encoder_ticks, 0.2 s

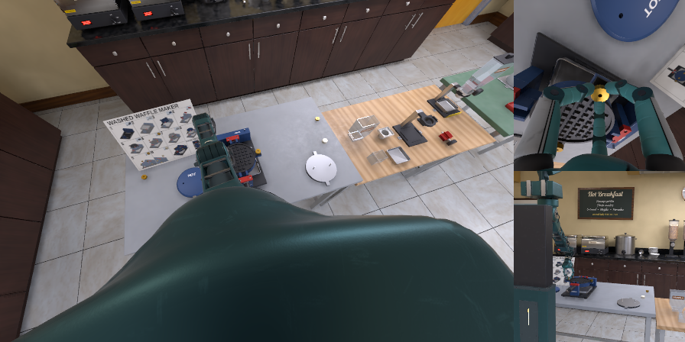R joints -5 49 27 2 -111 4, 549 47 133, 7 -1 -100, 100 2 7, 20, tips 0 -17 150, 16 9 151, -16 9 151. Torso joints 832. Base. Camera 89 -18 904, 41 -13 -90, -30 -95 0
1986,2603,2354,2073,782,2098,20,0,-17,150,16,9,151,-16,9,151,832,0,0,2048

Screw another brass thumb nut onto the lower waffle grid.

2020,2574,2413,2253,795,2396,23,0,12,131,-20,-12,122,21,-14,118,832,0,0,2048
